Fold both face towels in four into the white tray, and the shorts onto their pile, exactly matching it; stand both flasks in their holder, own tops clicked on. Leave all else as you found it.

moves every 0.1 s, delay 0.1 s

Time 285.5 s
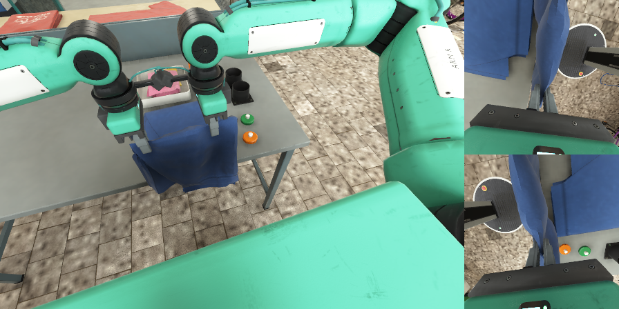C555 R487589333502600497469504595008e578534349 L449590321502600495531494405008e365543281

R494504518499500500500 L494504519498500500500
R494504519499500500500 L494504519498500499500
R493505519499500499500 L493505519
R493505519499500499500 L494505519499501500500
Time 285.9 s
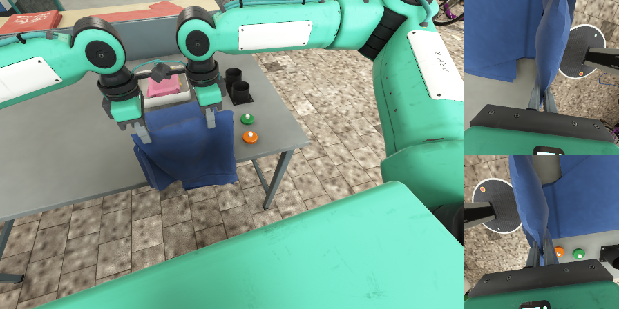C555 R484591342502600494469506595008e576537350 L446592329503600492531491405008e366545283

R494505519 L494505518498501500500
R495506519499500500500e493502501 L494506518498500499500
R494507518e493503502 L494507518499500499500e505503504
R493507519 L494507519499500499500
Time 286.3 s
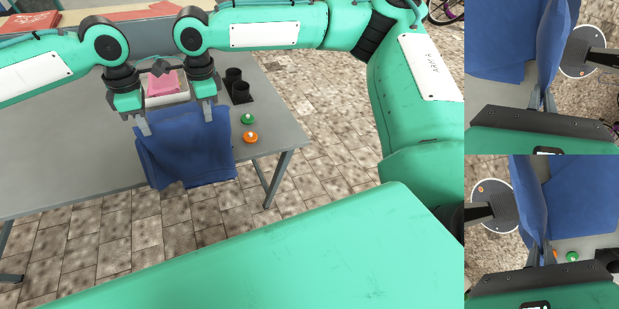C555 R481594350503600493469508595008e573538351 L443595337504599489531488406008e369547285

R494508518 L494507518499500500500
R495510518500500500500 L495510518498500500500
R494510518 L495510518
R494509517 L494510517499500499500
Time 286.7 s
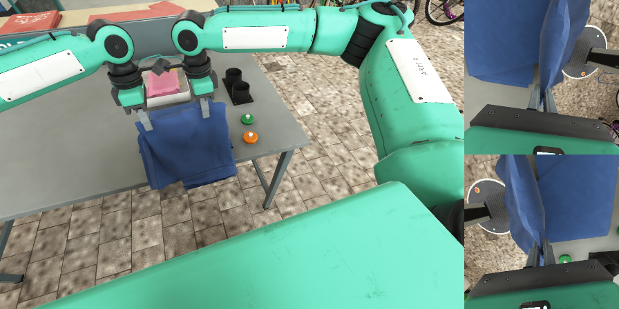C555 R479599358503600492469508595008e570542352 L440600346504599486531485406008e372549288

R494509517 L494509517499501499500
R494509517 L494509517
R494510517 L495510518499500500500
R494510518e489504501 L495510518
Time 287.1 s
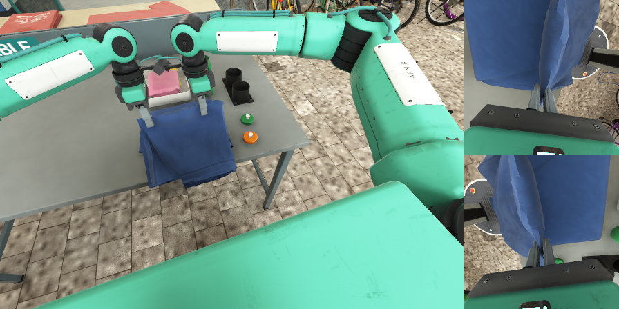C555 R476603366503600492469508595008e566545352 L438604354505599484531483406008e375552291

R495510518 L494510518
R495509517 L494510517500500499500e509503507
R494510517 L495510517499500499500
R494510518 L495510517
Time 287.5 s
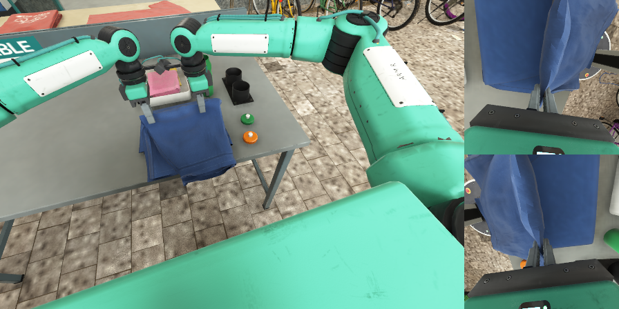C555 R474608374503600492469508595008e562546353 L435609361506598483531482407008e379553294

R494511518 L495511518
R494510518 L494511518500500500500
R494510518 L494510517499500499500
R494509517 L494509517
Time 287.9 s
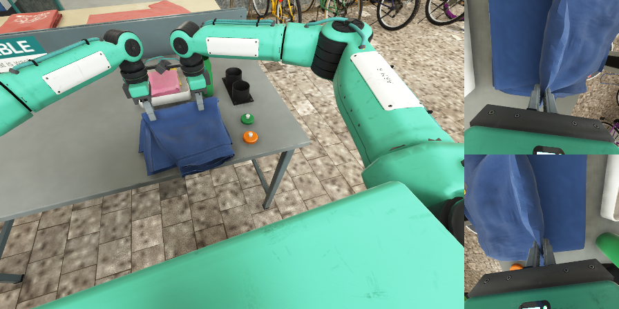C555 R471613382503600492469509595008e557550353 L433614369506598482531480407008e384556297

R494509517 L494509518
R494509517e481504500 L495509518
R495508516 L495509516500500500500
R496506514 L496507513
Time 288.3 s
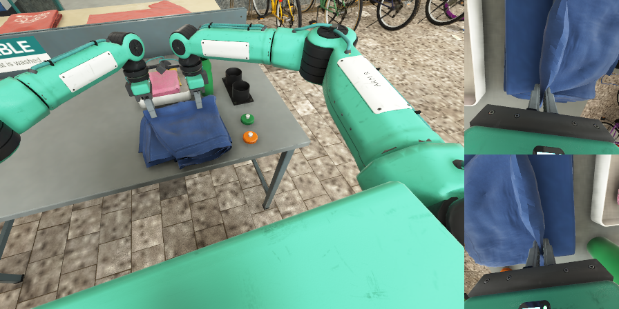C555 R469617389503600492469509595008e550552352 L430618377507598481531480407008e390558301

R497505510 L497505509
R498503506 L498503506500501500500
R499501503 L499501503
hold
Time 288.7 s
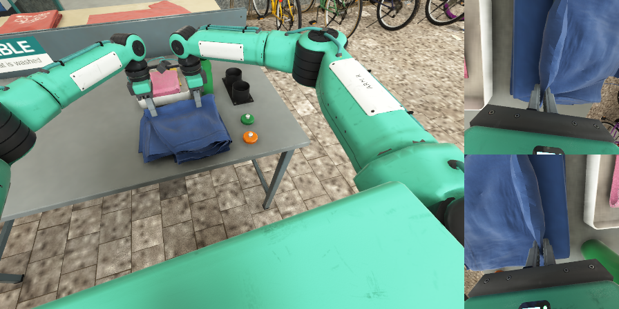C555 R468619393503600492469509595009e548553352 L429620380507598480530479407008e394559303

hold
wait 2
R499499501 L500499501
R499499503 L499499503
R499499504 L499499504
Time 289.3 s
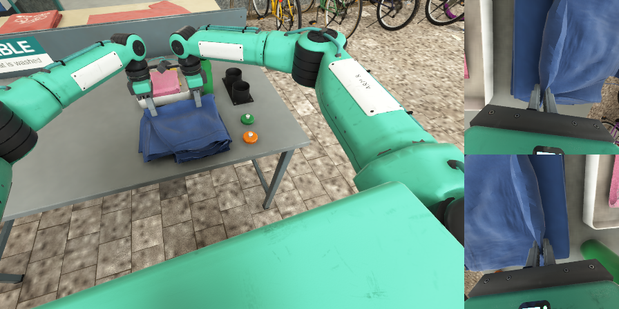C555 R467619393503600492469509595009e547553352 L429620381507598480530479407008e395559303

R499498503 L499498504
R499498503 L499498504
R499498503 L499498503
R499499503 L499499503
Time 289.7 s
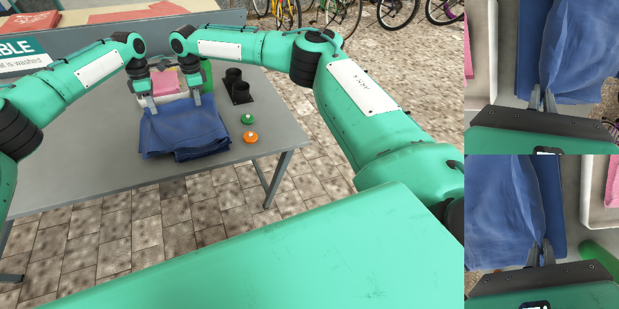C555 R467619395503600492469509595008e546553352 L428620383507598480530479407008e397559304

R499499503 L499499503
hold
hold
hold
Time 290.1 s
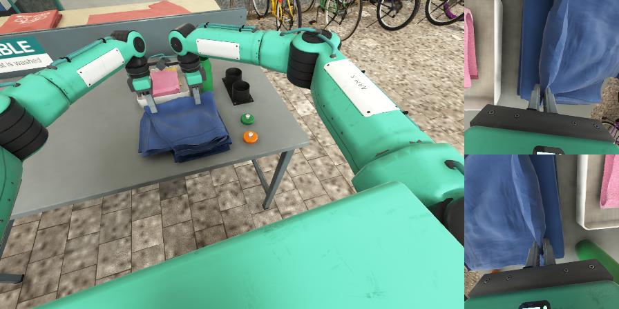C555 R467619396503600492469509595008e545554352 L428620384507598480530479407008e398559305

hold
hold
L499499499
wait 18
R500499500
R500499502 L501499502
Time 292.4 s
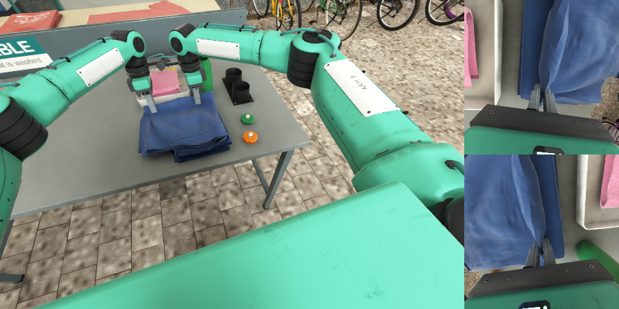C555 R467619396503600492469508595008e545554352 L428620384507598480530479407008e398559305

R501499504 L501499505
R502499504 L501499505
R501499504 L501500505
R501500503 L501500503
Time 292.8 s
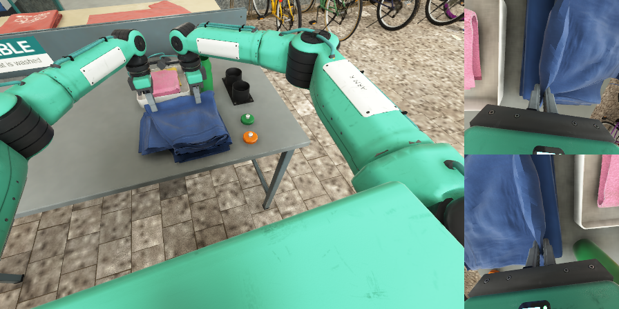C555 R467619398503600492469509595008e544554352 L428620386507598480530479407008e402559306

R501501502 L500501502
R501503502 L500503502
R500504501 L501505501
R500504500
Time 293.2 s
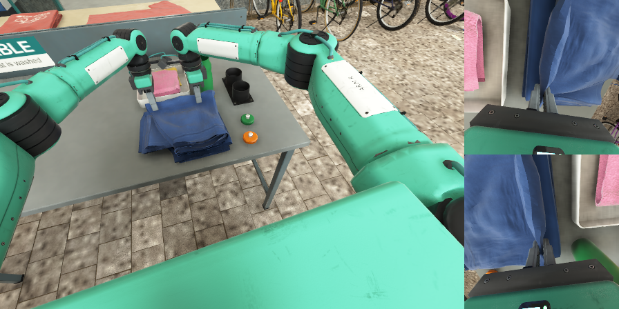C555 R467620399503600492469509595009e543555352 L428621388507598480530479407008e404560307

L500501499
hold
hold
hold
R500499500500500500504 L500500500500500500505
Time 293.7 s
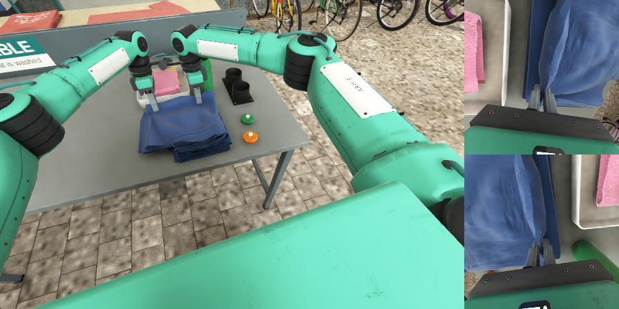C555 R467620399503600492469509595009e543555352 L428622388506598480530479407008e404560307

R500499501500500500517 L499499501500500500517
R500499501 L499499502
R500498500500500500512 L499498502500500500513
R500498500 L500498501
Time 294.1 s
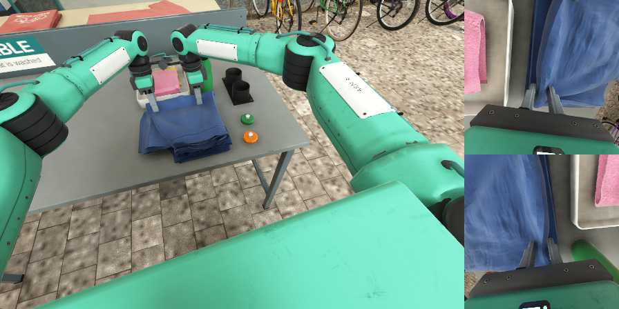C555 R467620400503600491469509595038e542555351 L428622389507598480530479407038e407560308

R500498500501500500513 L500498501500500500512
R500498500 L499498502
R500498501500500500500 L499498502
L500498500501500500500
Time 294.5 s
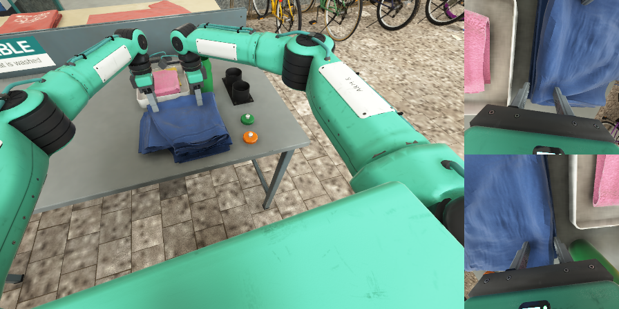C555 R467620401503600492469508595051e542555351 L427621391507598480530479407050e410560309

hold
R500499498
hold
hold
hold
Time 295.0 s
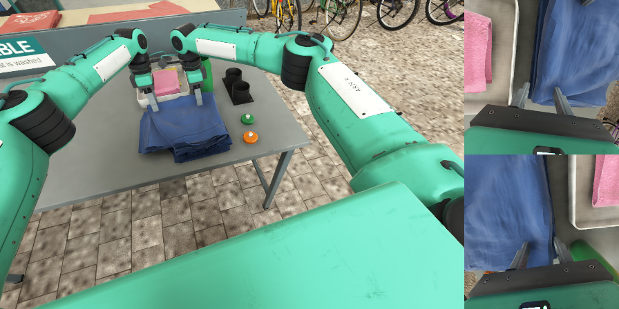C555 R467620401503600492469509595051e541555351 L427621391507598480530479407050e409560309

hold
R500499498 L501499497
hold
L500499497
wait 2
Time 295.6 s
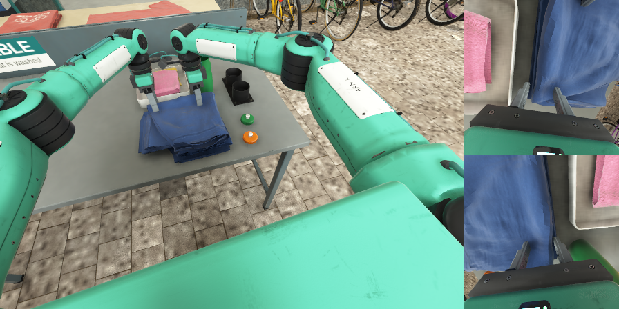C555 R467620400503600492469509595051e541555351 L427621390507598480530479407050e409560309

R500493499 L500493499
R500486499 L500487500
R500478498 L500480500
R501474498e496487499 L499476499e508496503
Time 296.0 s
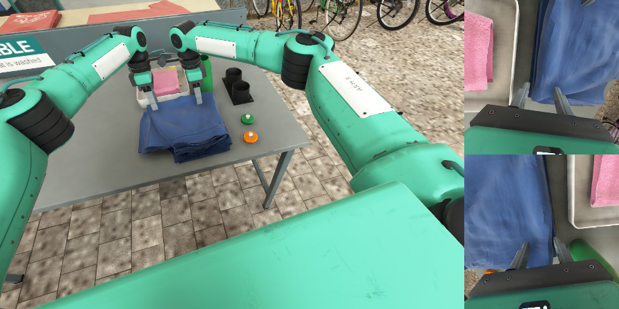C555 R467617400503600492469509595051e542553351 L427618391507598480530479407050e410557309

R501470499501501500500e497484499 L498473498501499501500e503485503
R501468499501503500508e498485499 L497473496502497501508e494480498
R504465496502507500500e504483500 L490469491505494502500
R508461493503511500513 L483468483507491503509
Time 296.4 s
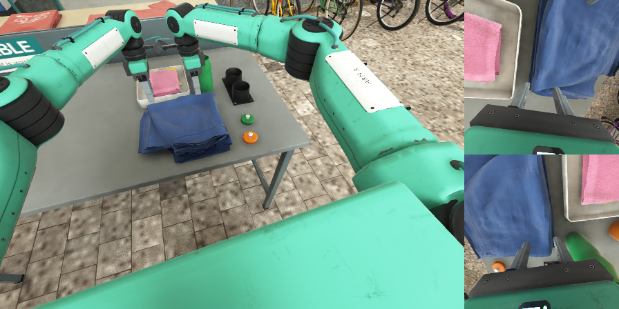C555 R467604400502600493472508596059e544545351 L426607391506598483533482408058e403550307

R512460492504513501500 L476468473508489504500
R516462492504513501506 L472471468508489504506
R518469494504513501500 L470477468507489504500
R518478496503513500500 L471484469506490503500e460491469
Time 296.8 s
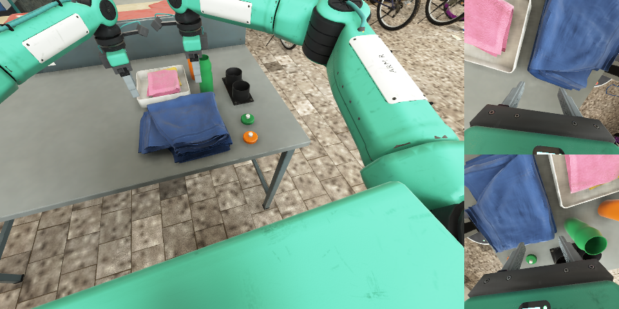C555 R473588398501600498490502599071e555537352 L416594380502600495548495412071e379544294

R520485500501514500500 L471491470503489502500
R521489501500515500504e514492499 L471494470501489500504
R524491503500516500500 L471496470500489500500
R527491503500516500500 L471496470499489500500
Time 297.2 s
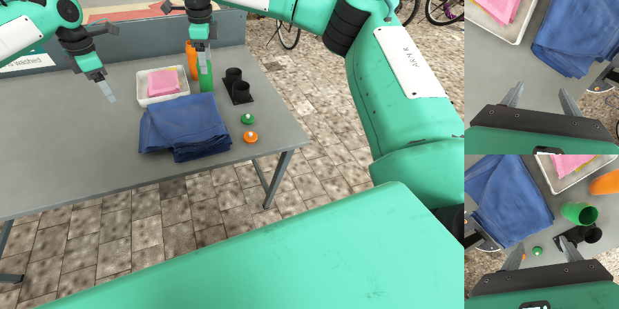C555 R481582398500600500512500599075e563533351 L403591368500600501562500421075e365542280

R530492503500515500500 L470497470499489500500
R532493504500515500503 L469497470500489500503
R533495505500515500500 L467497470500489500500
R535495506500515500500 L466498469499489500500e481499469
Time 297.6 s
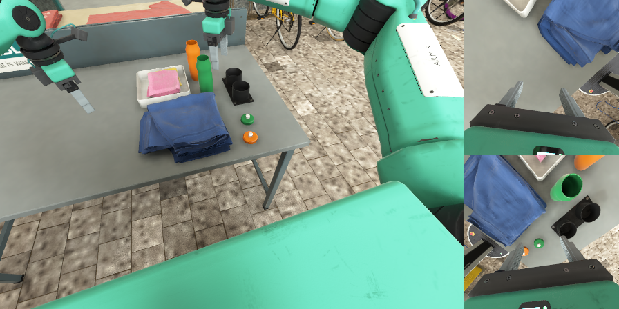C555 R494579400500600500534500594078e574533350 L390590356500600501574501432078e354544267

R533497505500514500500 L471498472499491500500
R529498505500512500500e517498496 L475498477500492500500
R522499504500508500500 L481498483500494500500
R516498503500506500503 L486499487500496500503
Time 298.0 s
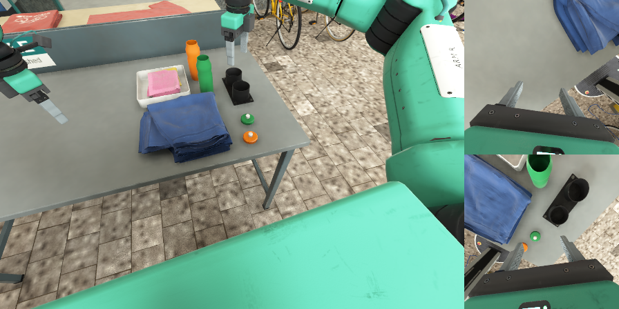C555 R507578403500600500551500586078e583532348 L377589345500600500582500443078e348543255

R510499501 L492499493500497500500
L498499497
hold
hold
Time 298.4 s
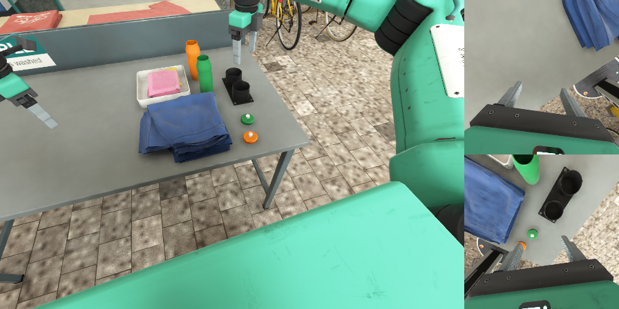C555 R510578403500600500555500584081e584532347 L375590343500600500584500446081e347544253

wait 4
L501499500
hold
L501499500
hold
hold
hold
B505502499
B515505498
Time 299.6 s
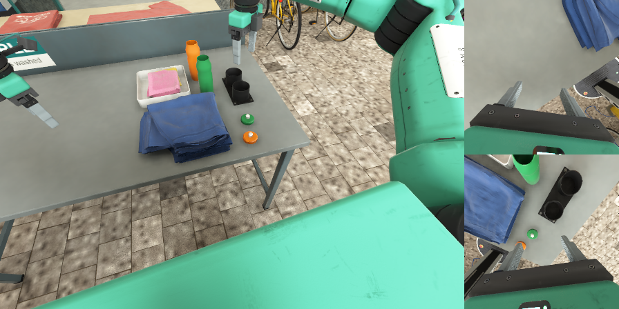C555 R510578403500600500554500584081e584532348 L375589343500600500584500446081e347544254

B526508496
B535510494
B543512493
B549514492
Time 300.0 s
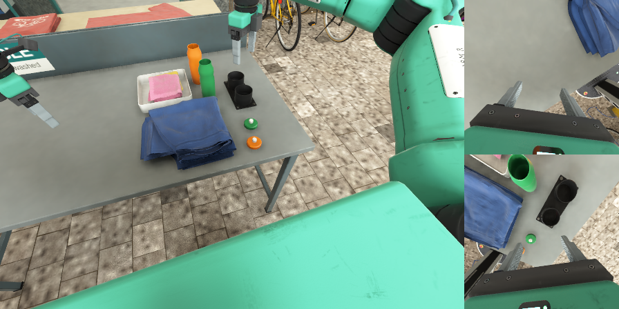C555 R510579404500600500554500584081e583533350 L374590344500600500584500446081e346544257

B551515491
B550514491
B549514492
B546513492
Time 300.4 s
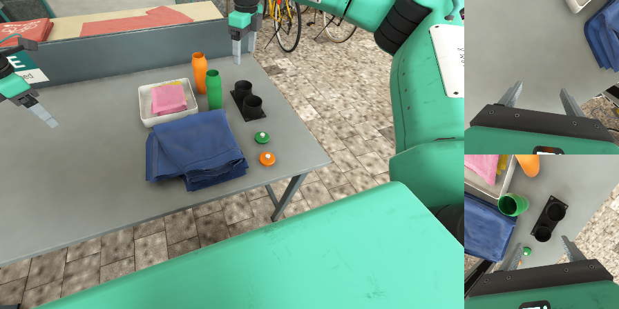C555 R510578403500600500554500584081e583532349 L375590343500600500584500446081e346544256

B539511493
B530508495
B520506497
B510503498
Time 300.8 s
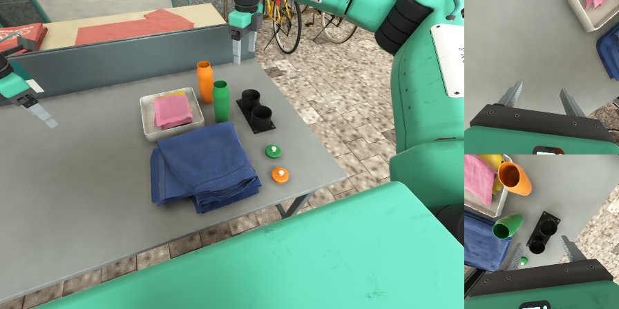C555 R510578403501600500554500584081e585532347 L375590342500600500584500446081e347543253

hold
hold
hold
hold
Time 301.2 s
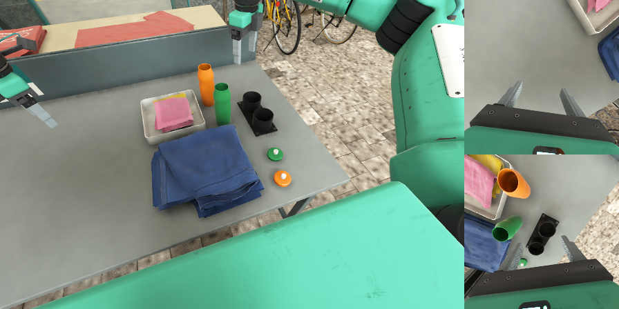C555 R510578403500600500554500584081e584532348 L375589343500600500584500446081e347544254

hold
hold
hold
R495499500500504500500
